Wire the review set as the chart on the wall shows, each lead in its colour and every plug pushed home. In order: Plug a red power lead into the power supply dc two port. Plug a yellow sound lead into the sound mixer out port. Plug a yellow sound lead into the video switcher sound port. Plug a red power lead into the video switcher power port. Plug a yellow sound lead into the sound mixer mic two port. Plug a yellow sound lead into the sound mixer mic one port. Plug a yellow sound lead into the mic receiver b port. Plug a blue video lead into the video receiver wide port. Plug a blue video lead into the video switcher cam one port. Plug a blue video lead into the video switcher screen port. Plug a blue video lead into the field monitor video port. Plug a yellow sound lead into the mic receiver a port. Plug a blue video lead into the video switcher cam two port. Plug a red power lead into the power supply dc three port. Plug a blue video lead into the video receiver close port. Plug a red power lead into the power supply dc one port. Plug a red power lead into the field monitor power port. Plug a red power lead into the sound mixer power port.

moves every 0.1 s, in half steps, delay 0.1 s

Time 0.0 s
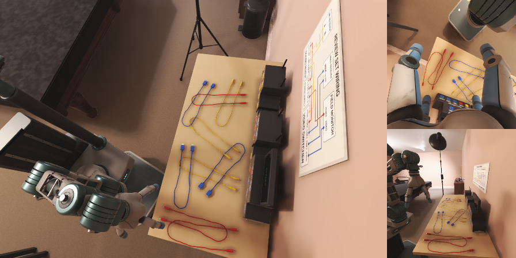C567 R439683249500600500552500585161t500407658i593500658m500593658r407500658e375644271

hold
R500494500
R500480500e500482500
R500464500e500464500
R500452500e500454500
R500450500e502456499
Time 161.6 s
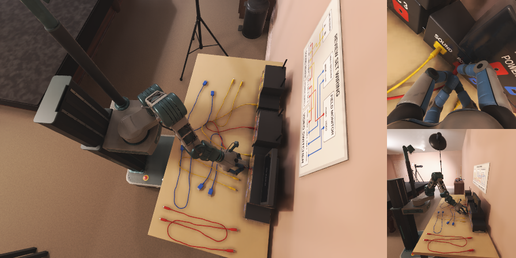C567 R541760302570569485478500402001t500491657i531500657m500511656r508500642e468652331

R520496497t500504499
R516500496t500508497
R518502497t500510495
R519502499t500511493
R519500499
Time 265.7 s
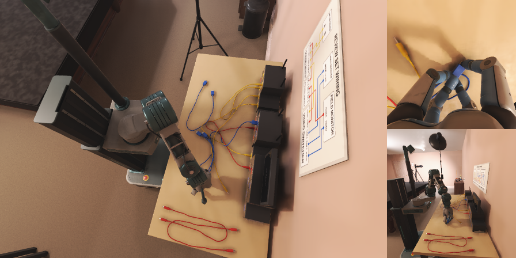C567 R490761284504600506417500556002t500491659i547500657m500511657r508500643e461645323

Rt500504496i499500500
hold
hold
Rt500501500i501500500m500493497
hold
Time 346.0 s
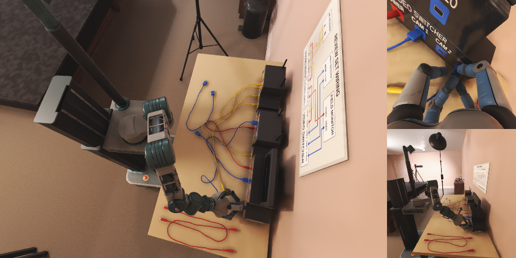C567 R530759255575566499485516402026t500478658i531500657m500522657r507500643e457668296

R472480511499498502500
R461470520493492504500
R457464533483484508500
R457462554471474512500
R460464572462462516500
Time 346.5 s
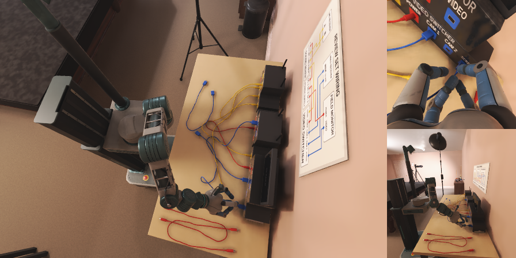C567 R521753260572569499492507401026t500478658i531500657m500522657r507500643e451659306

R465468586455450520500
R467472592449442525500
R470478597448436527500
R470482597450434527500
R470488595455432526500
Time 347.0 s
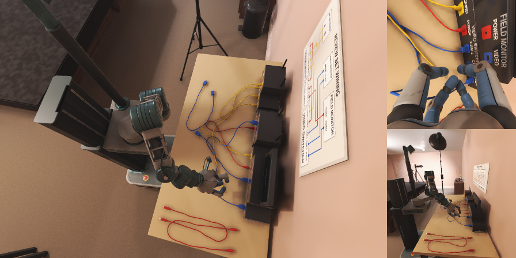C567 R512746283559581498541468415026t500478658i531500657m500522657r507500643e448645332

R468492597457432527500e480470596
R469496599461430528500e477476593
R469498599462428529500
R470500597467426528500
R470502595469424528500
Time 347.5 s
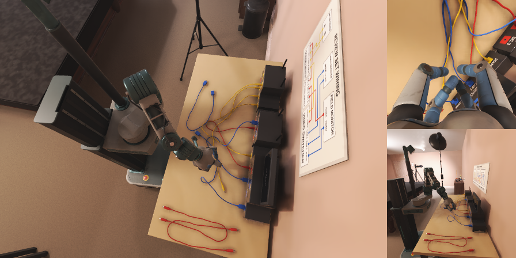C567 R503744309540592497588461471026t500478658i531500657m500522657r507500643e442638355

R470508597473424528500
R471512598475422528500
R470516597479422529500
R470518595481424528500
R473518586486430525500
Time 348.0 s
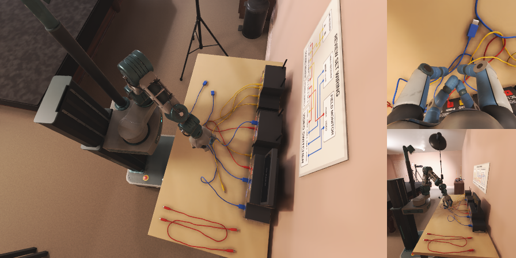C567 R494747334519598496589485543026t500478658i531500657m500522657r507500643e438636369

R479514571492440521500
R485510552496458515500
R488508534497474512500
R493504517498486506500
hold
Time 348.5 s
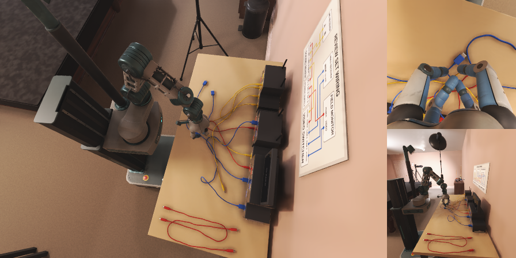C567 R489750348506600495565500576026t500478658i531500657m500522657r507500643e437636375

hold
hold
Rt500507500i509500500m500494500
hold
Ri510500500
Ri511500500
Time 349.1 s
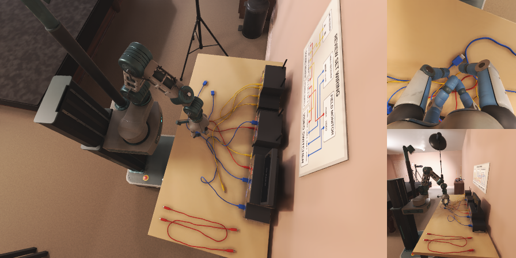C567 R489750349506600495564500577015t500484658i538500657m500517658r507500643e438636375

Ri508500500m500499500
hold
hold
hold
hold
R499516498e504510495
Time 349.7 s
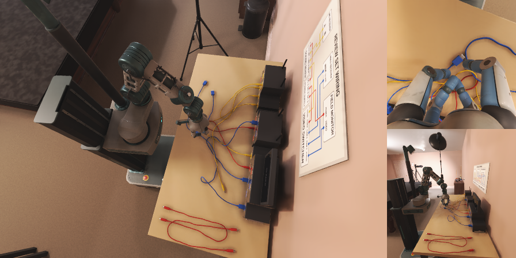C567 R489750349506600495564500577013t500485658i547500658m500516658r507500643e438636375

R497530495
R497536495
R497534497502498501500
R498528499
R498522499500500500500
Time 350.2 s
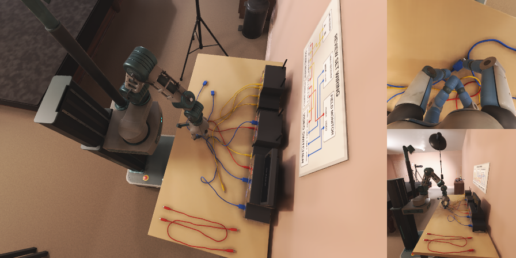C567 R488759348506600496564500577013t500485658i547500657m500516658r507500643e442639372

R498514499
R498510501
R497508503
R497508503
hold
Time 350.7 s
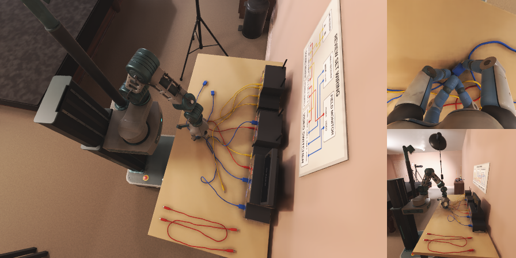C567 R488761348505600496564500577013t500485658i547500657m500516658r507500643e443640371

hold
Ri500500501
hold
hold
Rt500506500m500496500
hold
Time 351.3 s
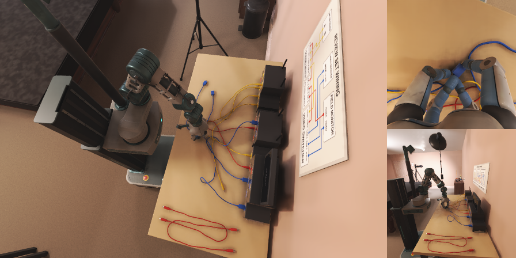C567 R487761348505600496564500577012t500485658i547500658m500516658r507500643e443640371

Rm500495499
Ri499500500m500494498
Rm500494497
Rt500502498i499500499m500493497
Rt500503498m500493497r500500501
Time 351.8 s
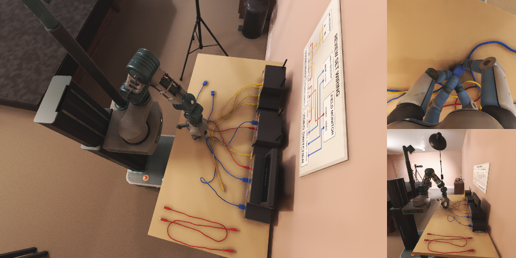C567 R488761348505600496564500577002t500489658i547500658m500511657r507500642e443640371

Rt500504498i499500499r499500502
Rt500505498m500492496
Rt500506498r497500503
Rt500506497i499500500r496500503
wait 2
R500496500
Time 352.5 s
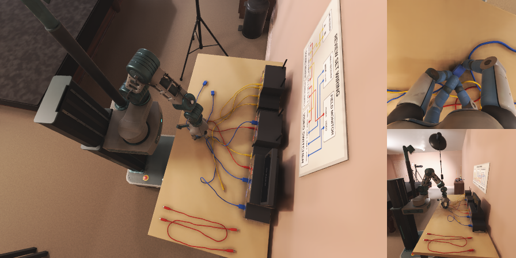C567 R488762348505600496564500577001t500490658i547500657m500510657r508500642e443640371

R500488500
R500476500t500501500i500500501m500494497r499500501
R500468500m500492496
R500468500
R500474500t500502499
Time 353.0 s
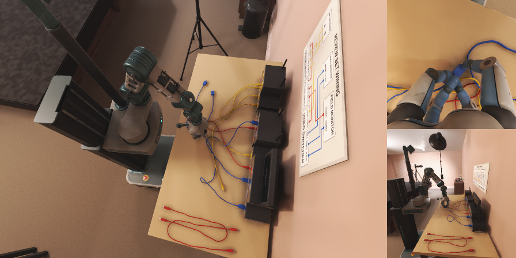C567 R488756348506600495564500577001t500489658i547500658m500510657r508500642e440638373

R500484500t500503498
Rt500504497m500492496
hold
hold
hold
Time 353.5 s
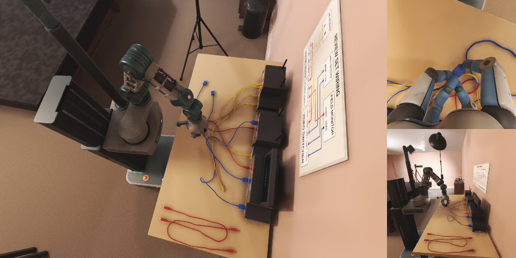C567 R488754348506600496564500577001t500490657i547500658m500509657r508500642e438637374

Rt500501500i496500500m500495498
Ri495500501m500492496
Rt500502501
Rt500504500i496500501
Rt500505498i495500500
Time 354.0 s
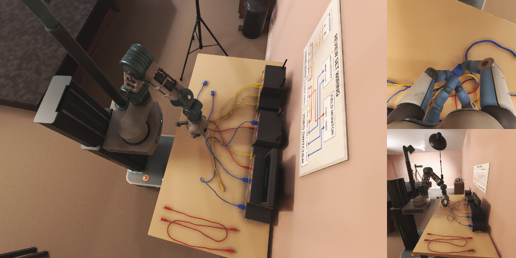C567 R488754348506600496564500577001t500489659i543500659m500509657r508500642e438637374

Rt500506497i493500500
Rt500504497i493500499
hold
hold
hold
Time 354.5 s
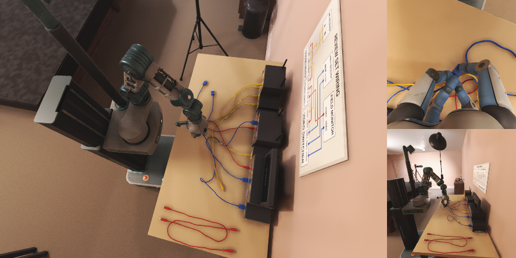C567 R488754348506600496564500577000t500491658i536500658m500509657r509500642e438637374

hold
Rt500500499i494500499m500494496
Rm500492496
Ri493500499
Rt500502499i493500499m500492496
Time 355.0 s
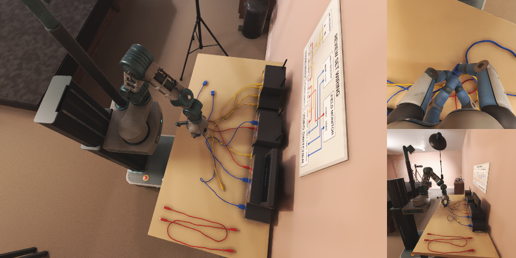C567 R488754348506600496564500577000t500489658i532500658m500509657r509500642e438637374

Rt500503499i493500499
Rt500504499
hold
hold
hold
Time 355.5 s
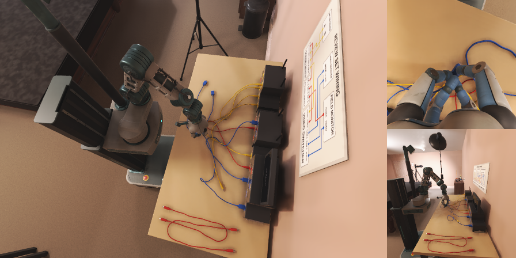C567 R488754348506600496564500577000t500490658i528500658m500509657r509500642e438637374

hold
R508496494500508500500
R519490491502516501500
R534484483504530501500
R547478476504542501500
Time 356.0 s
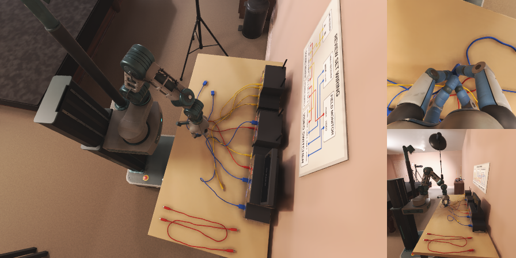C567 R490752347505600496570499572000t500490658i528500658m500509657r509500642e441638373

R559472469506554502500
R568466466506562502500
R571464462506566502500
R570466460506566502500
R561470455508566500500e541520468
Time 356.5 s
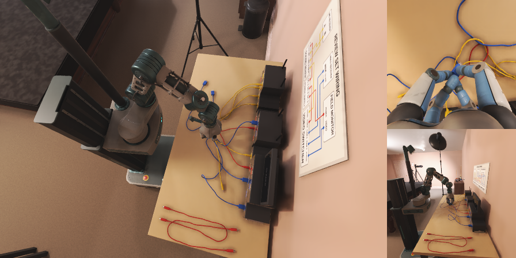C567 R507744339502600498597499526000t500490658i528500658m500509657r509500642e453640367

R550476450509566496500
R537480446508566494500
R530482440509566492500
R526486439511566491500
R522486438513566491500
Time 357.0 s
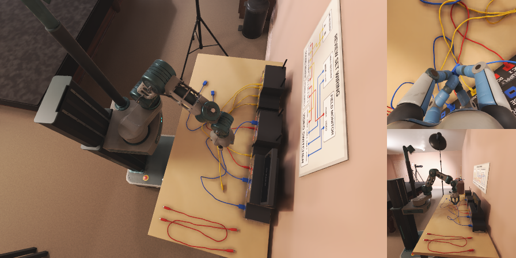C567 R518738325506600504594496466000t500490658i528500658m500509657r509500642e459643356

R522486438513566491500
R521488435514566489500
R517490436514564487500
R513492435511562484500
R506494435508560479500
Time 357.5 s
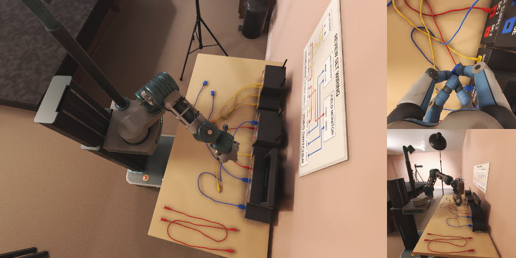C567 R524735308519598509558496419000t500490658i526500657m500509657r509500641e461644345

R500496435505558474500
R494498434503558470500
R494500434503556468500
R494502436506552466500e471506485
R497506439508548467500
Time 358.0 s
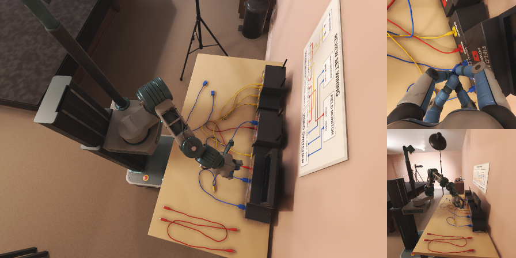C567 R524734291544590497508492401000t500490658i526500657m500509657r509500641e454643340

R502512449506538471500
R512522458505530474500
R519528470505518483500
R522528483503510490500
R519522491
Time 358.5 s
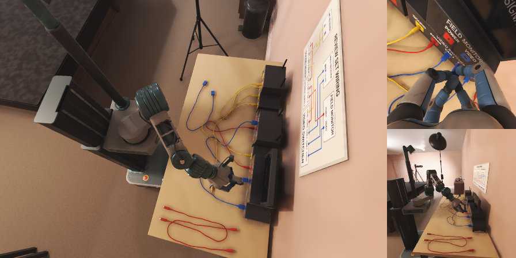C567 R527738279560579487479500402000t500490658i526500657m500509657r509500641e454647333

R514516496
hold
R502502501
hold
hold
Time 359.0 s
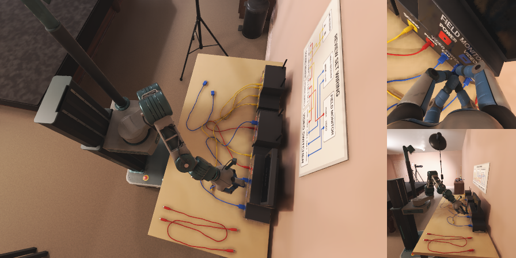C567 R530741278560579487478500402000t500490658i526500657m500509657r509500641e456649332

hold
hold
hold
hold
hold
R502500499497498495500
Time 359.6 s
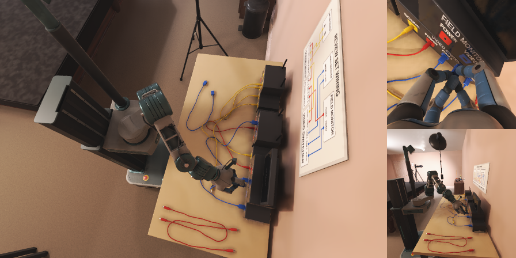C567 R530741278560579487478500402000t500490658i526500657m500509657r509500641e456649332

R502502499495496490500
R504502499492496483500
R507502498491496481500
R509502498494496486500
R507500498496496493500
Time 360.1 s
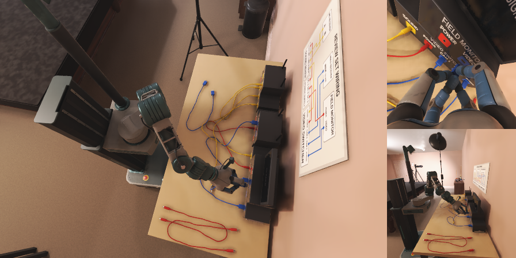C567 R531742278569570484481497402000t500490658i526500657m500509657r509500641e454651330

hold
R502500501501500498500
hold
hold
hold
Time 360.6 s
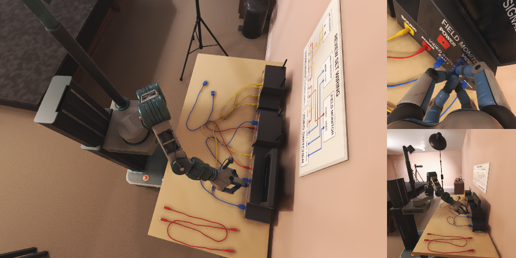C567 R532742278571568485482497402000t500490658i526500657m500509657r509500641e454651329

hold
hold
R504498499
R507498498
R507500498
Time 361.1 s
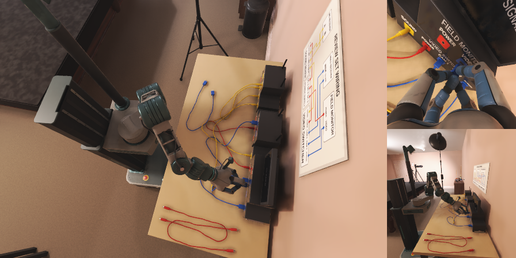C567 R533741278571568485482497402000t500490658i526500657m500509657r509500641e455651329

hold
hold
R502502499
hold
R504502499
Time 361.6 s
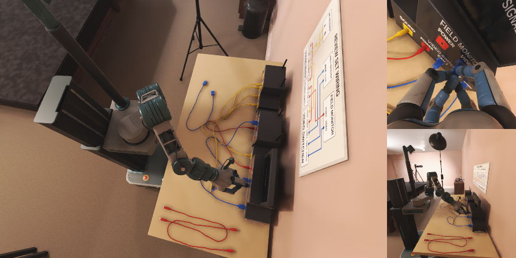C567 R533742278571568485482497402000t500490658i526500657m500509657r509500641e455651329

R506502500
hold
hold
hold
hold
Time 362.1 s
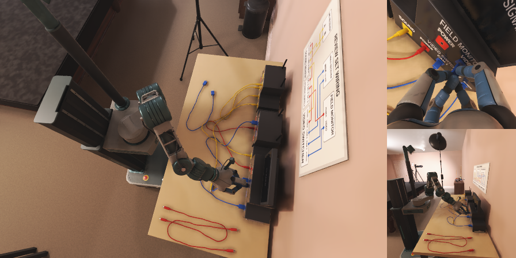C567 R534742277571568485482497402000t500490658i526500657m500508657r509500641e455652329

hold
hold
hold
hold
R504500499t500500499i508500500m500494496
R504498499t500501499i509500501m500492495
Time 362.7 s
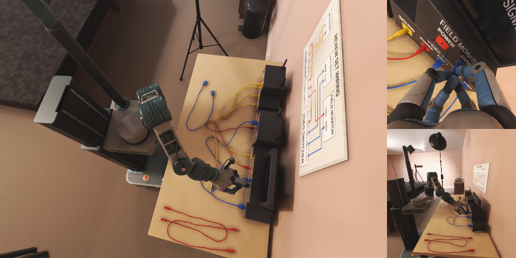C567 R534742277571568485482497402000t500490658i526500657m500508657r509500641e455652329

Ri509500501m500490494
Rt500502499i503500501m500489493
Rt500503499i498500500m500487492
Rt500504498m500486491
hold
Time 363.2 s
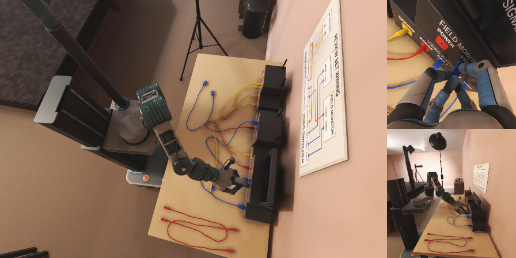C567 R534742277571569485482497402000t500490658i533500658m500507655r510500641e455651329

hold
R504500499
R509500498
R513500498
R518500497
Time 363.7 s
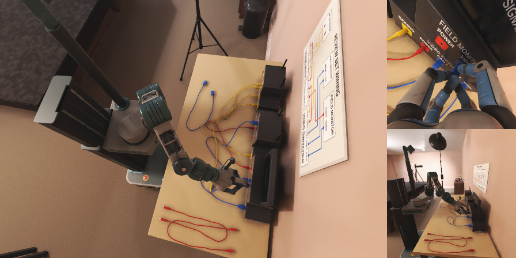C567 R534742277571569485482497402000t500490657i532500658m500507655r510500640e456652329

R520498497t500501500i499500500m500498500
R523496500m500497500
R523498498i499500500m500496500
R519498499t500502500m500495499
R521500500t500503500m500494498
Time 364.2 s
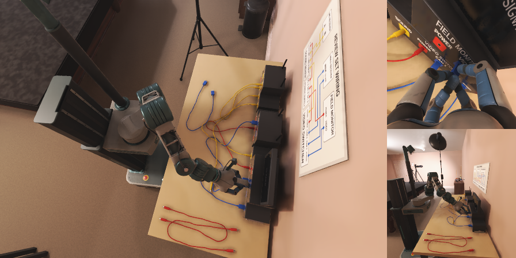C567 R535742277571569485482497402000t500490658i531500658m500506656r510500640e457652328

R523500500t500504499m500494497
R525500501
hold
R526498503
hold
hold
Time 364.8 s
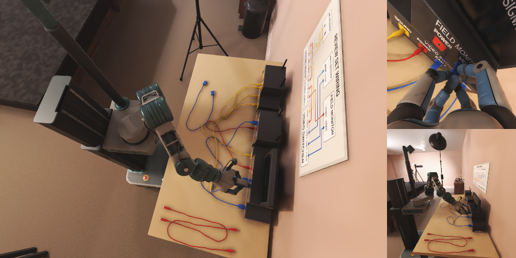C567 R535742277570569484481497402000t500490659i531500658m500506656r511500640e457652328

R513498506
R504498507
R502498507499498498500
hold
Rt500500498m500497497
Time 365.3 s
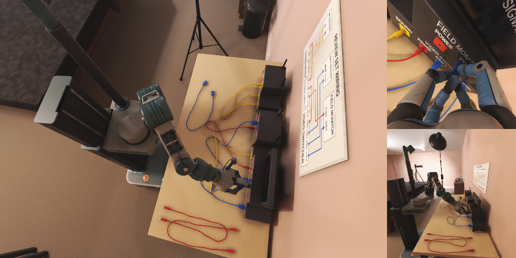C567 R535742277571568484482496402000t500491658i531500658m500507656r510500640e456652329

Rt500500497m500498497
Rt500491499m500507501
Rt500491499m500507500
Rt500489500m500507500
Rt500492502m500507500
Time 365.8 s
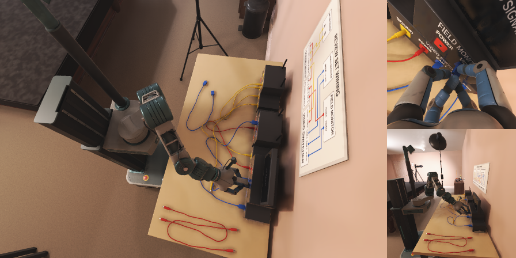C567 R535742278571568484482496402011t500482656i531500658m500512656r509500642e456652329

Rt500496502m500507500
Rt500500502m500509501
Rm500508503
Rt500501500m500504502
Rt500500499m500500501
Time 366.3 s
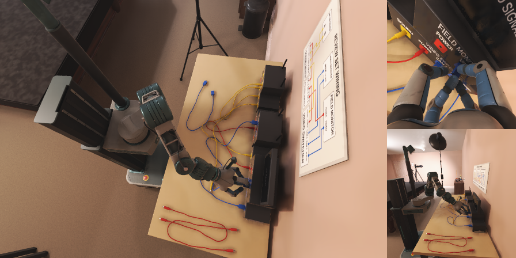C567 R536741278572568484482496402027t500478659i531500658m500523657r508500643e456652329

Rt500500499
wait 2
R496500501
R491496502
R480488505
R471480506502502501500
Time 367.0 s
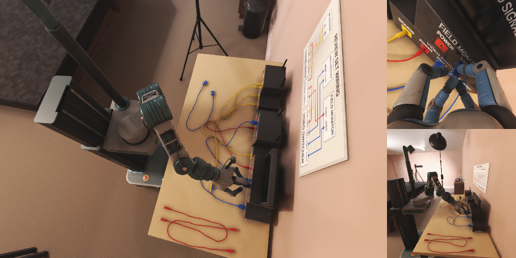C567 R534741278571568485482496402026t500478658i531500658m500522658r508500643e455650330

R460474507510508503500
R457472506519514508500
R455476504530526513500
R458480502539538518500e491476524
R462488501546550522500e500482521
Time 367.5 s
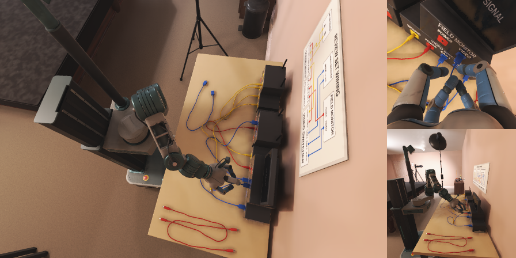C567 R522735280563576486464513408026t500478658i531500658m500522658r507500643e450644336

R465492500550558527500e509488513
R465496498548564529500e515490506
R465498498544568529500
R465498498539570530500
R468498497537570532500
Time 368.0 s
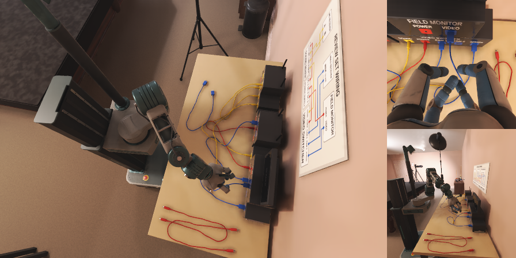C567 R512734280536593493416529453026t500478658i531500658m500522658r507500643e453641337

R467498499530572534500
R467498499525572534500
R471498500518566530500
R476500497513556527500
R482502499508540521500
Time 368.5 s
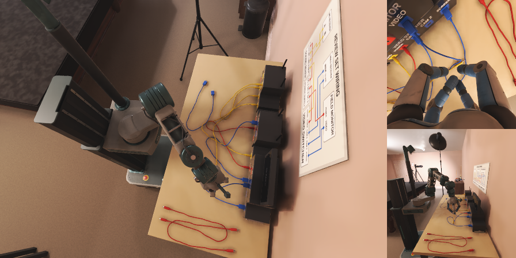C567 R503733280507600500401507515026t500478658i531500658m500522658r507500643e460642334

R490500499504526514500
R496500501502512507500
R498500499501504504500
hold
hold
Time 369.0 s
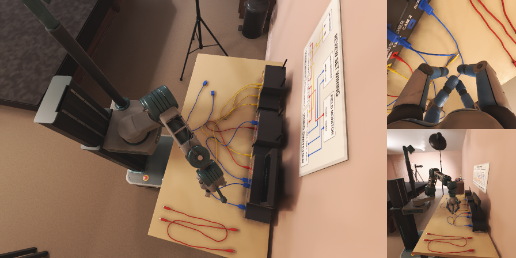C567 R502734280500600502404500527026t500478658i531500658m500522658r507500643e462643333

Rt500506500i509500500m500493500
hold
Ri509500500m500495500
Ri508500500
Ri506500500
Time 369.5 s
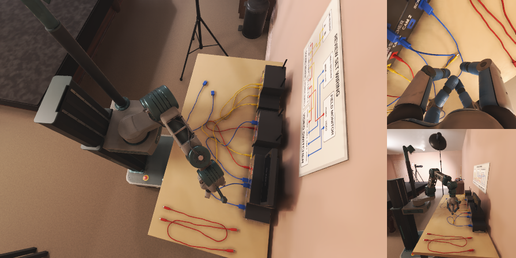C567 R502734280500600502404500527014t500484658i541500658m500516658r507500643e462643333

hold
hold
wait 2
R499510502499500498500
R499522502499498496500
R499538504498496493500
